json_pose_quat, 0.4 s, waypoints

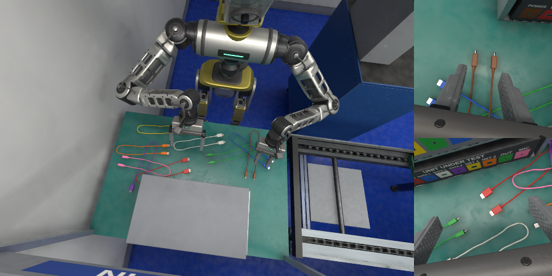R 429 -130 222, 50 0 -87, 0 -100 0, 110. L 429 204 131, 49 -8 -87, -17 -99 0, 41. Base. Camera 667 -42 971, -35 -1 -94, -14 99 4
{"right": {"position": [0.429, -0.130, 0.222], "rotation": [0.001, 0.966, 0.001, 0.257], "gripper": 0.110}, "left": {"position": [0.429, 0.204, 0.131], "rotation": [0.022, 0.963, -0.080, 0.255], "gripper": 0.041}, "base": [0.000, 0.000, 0.000]}

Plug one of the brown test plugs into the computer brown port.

{"right": {"rotation": [0.000, 0.966, 0.000, 0.257]}, "left": {"position": [0.442, 0.168, 0.048], "rotation": [0.007, 0.966, -0.022, 0.256], "gripper": 0.030}}
